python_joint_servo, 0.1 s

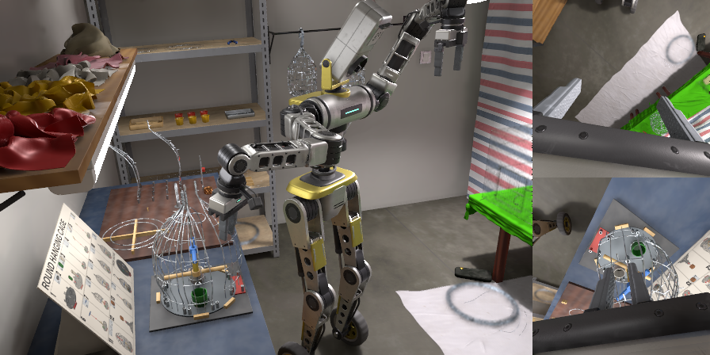R joints 90 26 81 75 -99 -94 62, 238 -664 231, -20 -5 -98, 29 -96 -1, 21. L joints 158 20 -127 75 -30 105 -139, 379 135 531, 0 0 -100, 0 100 0, 110. Torso joints 483. Base. Camera 1069 -1239 791, -70 60 -38, 67 74 -6
right.servo_j([1.578, 0.446, 1.410, 1.301, -1.726, -1.634, 1.080])
right.gripper.move(0.021)
left.servo_j([2.764, 0.346, -2.213, 1.300, -0.525, 1.836, -2.423])
left.gripper.move(0.110)
torso.move(0.483)
base.move(0.000, 0.000, 0.000)

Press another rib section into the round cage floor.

right.servo_j([1.581, 0.484, 1.433, 1.298, -1.728, -1.601, 1.070])
right.gripper.move(0.000)
left.servo_j([2.763, 0.345, -2.213, 1.297, -0.525, 1.840, -2.424])
torso.move(0.482)
